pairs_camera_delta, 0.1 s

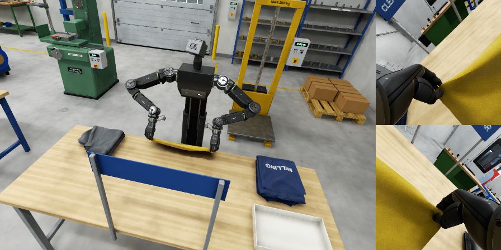R -264 97 1554, -8 85 53, -20 50 -84, 1, tips 13 36 103, 17 51 105, 4 50 105, -11 45 102, -23 46 92. L 168 174 1499, -8 85 52, 20 -50 84, 1, tips 11 -37 102, 18 -50 106, 4 -50 105, -10 -44 103, -23 -46 92. Base. Camera 1155, 7 -81 -58

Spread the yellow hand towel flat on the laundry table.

R: position x=-7 y=+25 z=-10 rotation rx=+1.1 ry=+0.1 rz=-0.1 grip=-1 thumb thumb_x=+2 thumb_y=+15 thumb_z=-7 index index_x=+0 index_y=-13 index_z=-5 middle middle_x=+0 middle_y=-5 middle_z=-2 ring ring_x=+0 ring_y=+0 ring_z=+0 little little_x=+0 little_y=+0 little_z=+0 | L: position x=-6 y=+25 z=-11 rotation rx=+1.1 ry=+0.1 rz=-0.1 grip=-1 thumb thumb_x=+5 thumb_y=-15 thumb_z=-7 index index_x=-1 index_y=+13 index_z=-5 middle middle_x=+0 middle_y=+6 middle_z=-3 ring ring_x=+0 ring_y=-1 ring_z=+0 little little_x=+0 little_y=+0 little_z=+0 | base forward=+0 left=+0 turn_left=+0.0
